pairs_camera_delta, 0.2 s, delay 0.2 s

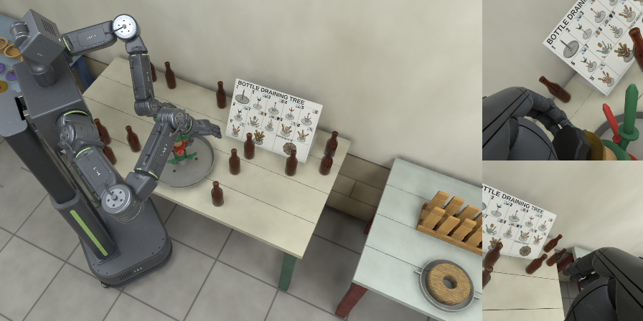R -131 -79 1479, 1 54 84, 88 -40 25, 81, tips 13 -10 103, 18 89 104, 3 90 105, -11 90 102, -24 88 86. L -289 -166 1803, 0 54 84, -61 67 -43, 32, tips 13 -17 104, 20 -61 105, 5 -61 105, -8 -34 52, -17 -32 48. Base. Camera 1727, -1 -54 -84

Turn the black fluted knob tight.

R: position x=+0 y=+0 z=+0 rotation rx=-0.1 ry=+0.0 rz=+0.0 | L: position x=+0 y=+1 z=-1 rotation rx=+0.4 ry=+30.2 rz=+46.1 grip=-15 thumb thumb_x=+1 thumb_y=-22 thumb_z=-6 index index_x=-1 index_y=+11 index_z=-3 middle middle_x=+0 middle_y=+10 middle_z=-3 ring ring_x=+0 ring_y=+0 ring_z=-2 little little_x=+0 little_y=+0 little_z=-3 | base forward=+0 left=+0 turn_left=+0.0
